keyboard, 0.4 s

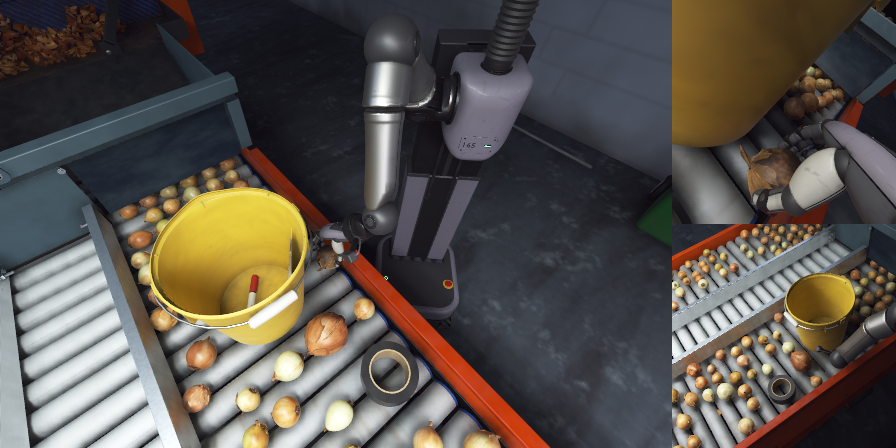R -40 637 390, -16 96 -21, -79 0 62, 51, tips 13 9 105, 18 71 105, 3 75 106, -11 71 103. Camera 1620, -2 79 61, 100 3 0

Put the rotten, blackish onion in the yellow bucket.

> d22 r76 s10 e1 l2 x14
